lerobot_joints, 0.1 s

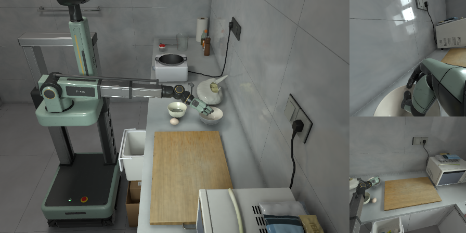R joints -93 84 154 154 121 35 -60, 83 905 94, -13 76 -63, 92 33 21, 1, tips 18 34 107, 19 56 108, 7 43 68, -10 41 60. Torso joints 569. Camera 1381 634 1003, -81 3 -59, 3 100 1
{"j1.pos": -92.8, "j2.pos": 84.3, "j3.pos": 154.1, "j4.pos": 154.1, "j5.pos": 121.4, "j6.pos": 34.8, "j7.pos": -59.7, "grip.pos": 1, "thumb_x.pos": 17.5, "thumb_y.pos": 33.9, "thumb_z.pos": 106.6, "index_x.pos": 19.1, "index_y.pos": 55.6, "index_z.pos": 107.5, "middle_x.pos": 6.7, "middle_y.pos": 43.4, "middle_z.pos": 68.4, "ring_x.pos": -10.1, "ring_y.pos": 41.5, "ring_z.pos": 60.3, "t1.pos": 569.4}

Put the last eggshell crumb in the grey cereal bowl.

{"j1.pos": -93.7, "j2.pos": 84.1, "j3.pos": 164.6, "j4.pos": 164.6, "j5.pos": 120.1, "j6.pos": 34.7, "j7.pos": -57.5, "grip.pos": 0, "thumb_x.pos": 17.2, "thumb_y.pos": 36.0, "thumb_z.pos": 105.3, "index_x.pos": 19.6, "index_y.pos": 52.8, "index_z.pos": 106.0, "middle_x.pos": 6.6, "middle_y.pos": 43.4, "middle_z.pos": 69.1, "ring_x.pos": -10.0, "ring_y.pos": 41.5, "ring_z.pos": 60.2, "t1.pos": 569.4}
